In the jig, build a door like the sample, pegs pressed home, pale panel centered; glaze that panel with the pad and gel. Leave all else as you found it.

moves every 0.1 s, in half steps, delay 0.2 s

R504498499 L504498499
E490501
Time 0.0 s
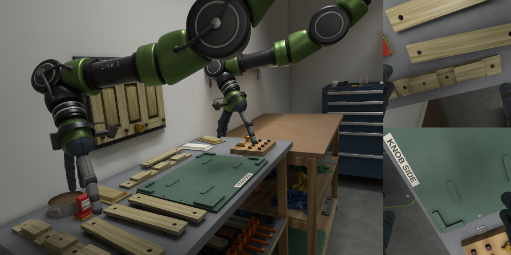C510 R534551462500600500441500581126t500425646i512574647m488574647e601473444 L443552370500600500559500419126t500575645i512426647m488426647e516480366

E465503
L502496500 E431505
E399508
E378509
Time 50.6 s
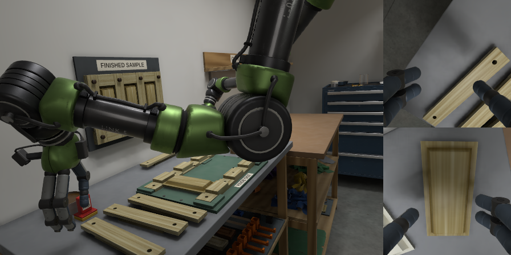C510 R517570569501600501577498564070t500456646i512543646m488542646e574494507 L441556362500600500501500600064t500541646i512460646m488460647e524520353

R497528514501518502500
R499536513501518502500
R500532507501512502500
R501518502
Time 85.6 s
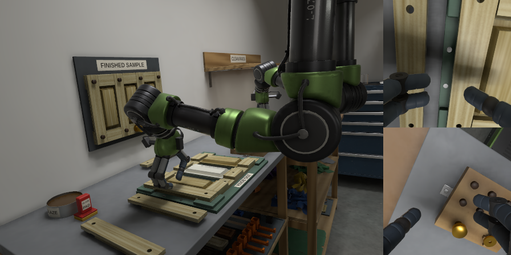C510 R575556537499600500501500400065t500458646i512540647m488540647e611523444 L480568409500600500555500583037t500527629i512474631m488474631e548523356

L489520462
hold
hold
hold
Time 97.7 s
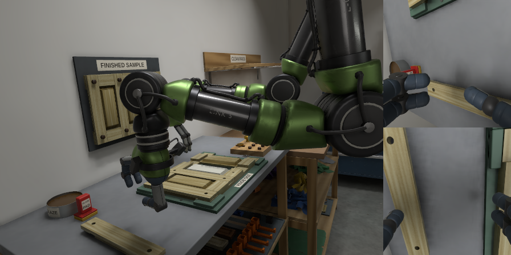C510 R477566499500600500583500444109t500436645i512563647m488563646e573515461 L466558378463578550548562438037t500527630i512473631m488474630e564522354

L446486404464580493500
L460488433444558491500
L475490462435538495500
R504498502 L482490480437526498500
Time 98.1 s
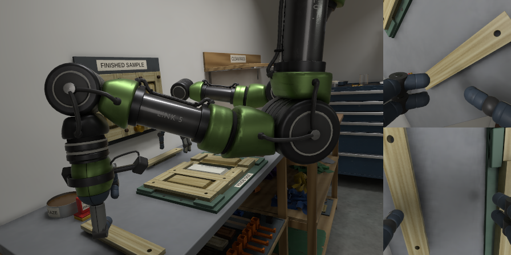C510 R477566499500600500583500444109t500436645i512563647m488563646e573515461 L456557358496588548507548412037t500527630i512473631m488474630e539523355

L488492486452518500500
L492494491472510501500
hold
hold
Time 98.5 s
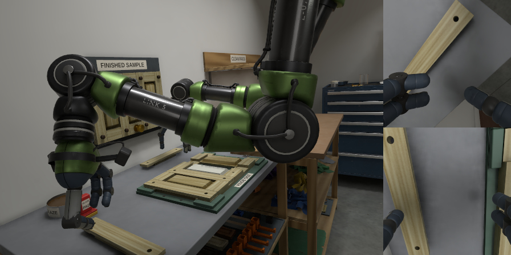C510 R477566499500600500583500444109t500436645i512563647m488563646e573515461 L453556354501598520496520402037t500527630i512473631m488474630e536522357

hold
L503500501
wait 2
R504498502 L504500502
hold
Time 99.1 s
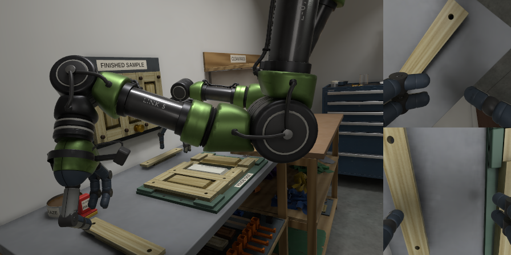C510 R477566499500600500583500444109t500436645i512563647m488563646e573515461 L453556354501598517495517402037t500527630i512473631m488474630e536522357

hold
hold
Rt500495500i500494500m500495500
Rt500488499i500479502m500478502
Rt500488499i500473502m500473502
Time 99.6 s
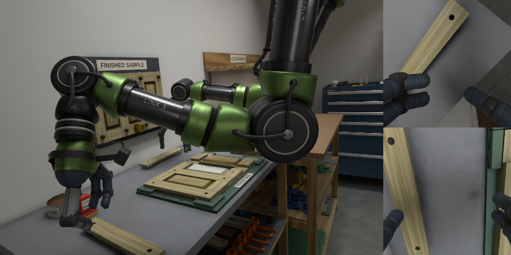C510 R477565499500600500583500444110t500435645i512562647m488562646e573515461 L453556354501598517495517402037t500527630i512473631m488474630e536522357

Rt500487497i500473500m500473500
Rt500488496i500474497m500474497
Ri500474495m500474495
Ri500475493m500475493
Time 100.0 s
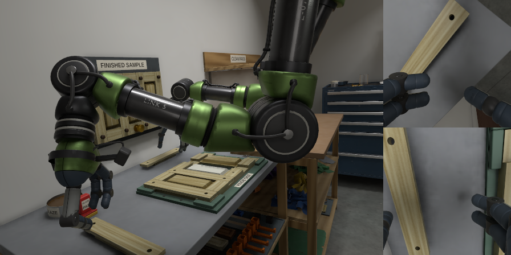C510 R477565499500600500583500444095t500419643i512531647m488531647e573515461 L453556354501598517495517402037t500527630i512473631m488474630e536522357

Rt500499499i500476490m500476490
Ri500478489m500478489
Ri500479487m500479487
Ri500481485m500481485
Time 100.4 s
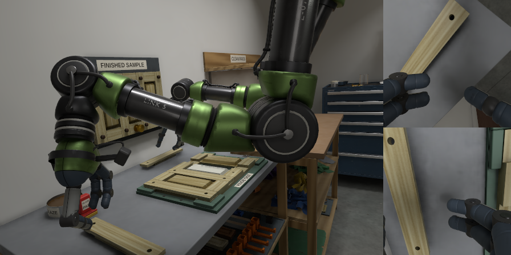C510 R477565499500600500583500444070t500415641i512502637m488501637e573515461 L453556354501598517495517402037t500527630i512473631m488474630e536522357

Ri500485486m500485486
Ri500490488m500491488
R503502501i500494489m500495489
R498516501i500497491m500497491
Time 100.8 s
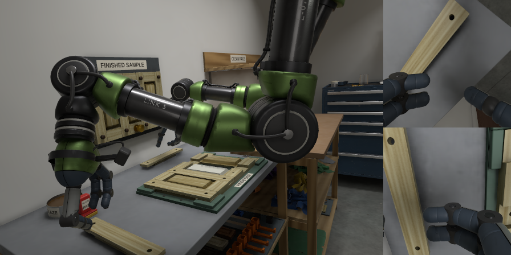C510 R477565499500600500583500444052t500414640i512483623m488483623e573515461 L453556354501598517495517402037t500527630i512473631m488474630e536522357

R497532502i500499491m500498491
R495542503i500500492m500499492
R495542503i500500494
R497536502
